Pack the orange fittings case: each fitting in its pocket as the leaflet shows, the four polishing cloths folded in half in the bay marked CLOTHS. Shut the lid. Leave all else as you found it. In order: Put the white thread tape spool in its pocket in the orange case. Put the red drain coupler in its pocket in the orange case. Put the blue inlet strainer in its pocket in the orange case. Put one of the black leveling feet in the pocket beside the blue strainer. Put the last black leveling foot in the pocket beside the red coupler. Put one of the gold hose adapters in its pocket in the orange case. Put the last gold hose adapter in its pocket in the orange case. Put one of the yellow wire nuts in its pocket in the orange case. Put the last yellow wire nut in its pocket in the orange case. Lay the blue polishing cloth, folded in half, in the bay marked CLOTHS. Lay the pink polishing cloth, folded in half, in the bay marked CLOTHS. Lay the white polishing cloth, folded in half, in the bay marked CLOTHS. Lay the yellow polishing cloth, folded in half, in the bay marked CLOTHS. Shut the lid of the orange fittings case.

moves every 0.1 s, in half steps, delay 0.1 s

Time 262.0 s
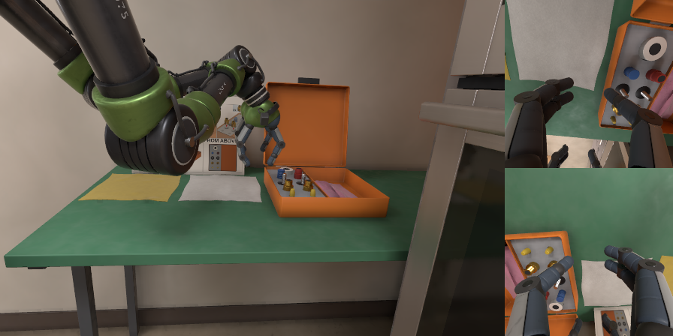C516 R506547434499600500401498487045t500469645i512531647m488530646e465520354 L502547476499600500599501514044t500531645i512470647m488470646e418507421

R449510543500504500500 L451512545503504500500
R440514551 L444516552503506500500
R435524555500504500500 L439524558503506500500
R433528556501504498500 L439528558
R437536554501506498500 L439536558502504501500
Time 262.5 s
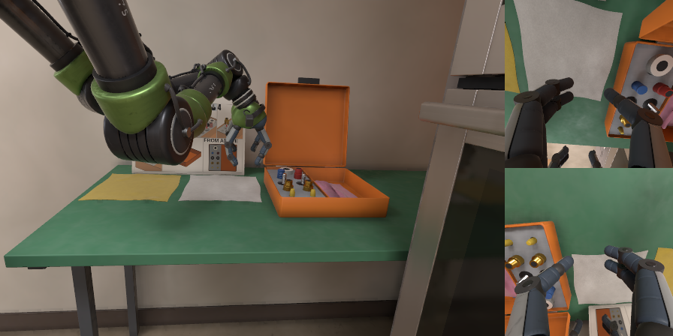C516 R495550444499600499401499489045t500469645i512531647m488530646e461516361 L493550485499600501599501511044t500531645i512470647m488470646e413509424

R440540554 L443540557503504500500
R445546548502504501500 L449546553503506500500
R450550546502504501500 L454550547
R459554539 L462554541502504501500
R468556534 L470556535
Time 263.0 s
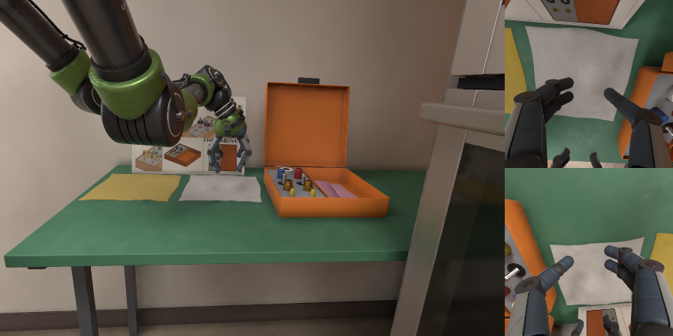C516 R483560455499600500400499492045t500469645i512531647m488530646e457511369 L481560497499600502600501508044t500531645i512470647m488470646e408509429

R478556526 L479558527
R486556519 L485558521503500500500
R493556515 L493558515
R497558510 L497556510
R498556506 L498554506
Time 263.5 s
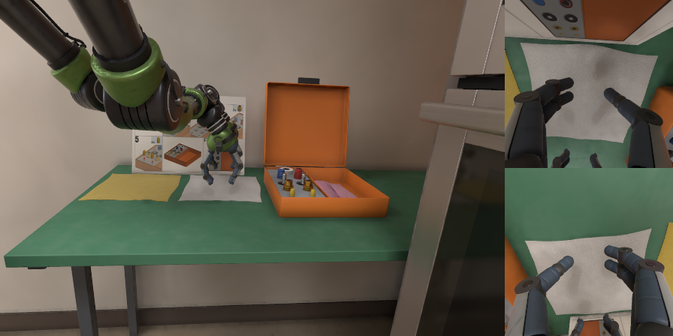C516 R479572460499600499400499493045t500469645i512531647m488530646e456507374 L478572503499600503600501507044t500531645i512470647m488470646e408506432

R499550504 L497548503
R500534500 L497532500
L498514499
L500502497
hold
